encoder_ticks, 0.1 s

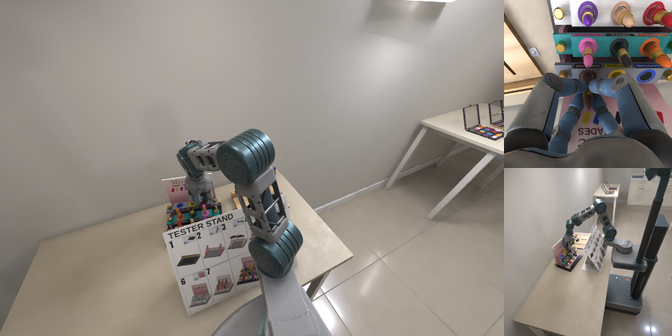R joints 15 -40 14 110 12 43 -16, 616 83 150, 26 -5 -96, 82 53 20, 12, tips 0 -15 156, 15 0 157, 0 15 157, -16 0 157. Torso joints 575. Base. Camera 17 126 759, 70 -33 -63, -43 -90 0
2213,1595,2210,3300,2187,2532,1869,12,0,-15,156,15,0,157,0,15,157,-16,0,157,575,0,0,2048

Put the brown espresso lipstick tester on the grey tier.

2214,1594,2216,3305,2184,2521,1872,0,0,-10,154,5,0,152,0,4,151,-5,0,152,575,0,0,2048
